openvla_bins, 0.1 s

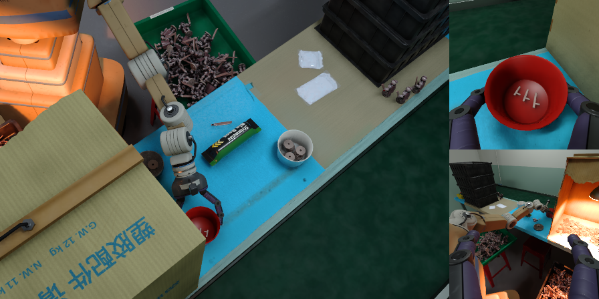R -632 -356 1105, 90 37 23, -27 88 -38, 126, tips 0 -74 146, 0 74 147. L -62 202 1288, 25 94 21, -93 30 -23, 90, tips 0 57 147, 0 -50 147. Camera 2043, 8 -43 -90

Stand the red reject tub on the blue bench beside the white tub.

128 128 128 128 128 128 255 128 128 128 128 128 128 129 127 127 128 128 128 147 128 128 128 128 128 128
